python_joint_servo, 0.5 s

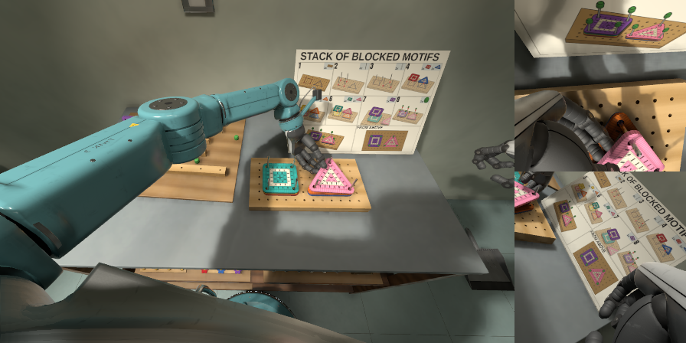R joints 79 71 -76 70 123 -56 -60, 556 -452 121, 8 9 -99, 71 69 12, 9, tips 18 30 107, 18 64 107, 7 43 74. L joints 82 0 -85 38 113 -78 85, 524 -74 71, -55 -79 -28, -18 -21 96, 13, tips 15 -33 124, 23 -61 125, 6 -61 125. Torso joints 258. Base. Head 14 55. Camera 158 17 522, 56 14 -82, 24 -97 0
right.servo_j([1.380, 1.233, -1.319, 1.214, 2.147, -0.970, -1.046])
right.gripper.move(0.009)
right.move_thumb(0.018, 0.030, 0.107)
right.move_index(0.018, 0.064, 0.107)
right.move_middle(0.007, 0.043, 0.074)
left.servo_j([1.431, 0.001, -1.492, 0.655, 1.975, -1.359, 1.476])
left.gripper.move(0.013)
left.move_thumb(0.015, -0.033, 0.124)
left.move_index(0.023, -0.061, 0.125)
left.move_middle(0.006, -0.061, 0.125)
torso.move(0.258)
base.move(0.000, 0.000, 0.000)
head.move(0.244, 0.960)

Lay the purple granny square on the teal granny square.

right.servo_j([1.379, 1.233, -1.319, 1.214, 2.147, -0.969, -1.046])
right.move_thumb(0.018, 0.029, 0.107)
right.move_middle(0.007, 0.044, 0.073)
left.servo_j([1.554, 0.095, -1.514, 0.774, 2.044, -1.427, 1.537])
left.gripper.move(0.021)
left.move_thumb(0.015, -0.029, 0.124)
left.move_index(0.024, -0.066, 0.125)
left.move_middle(0.006, -0.065, 0.125)
head.move(0.243, 0.960)
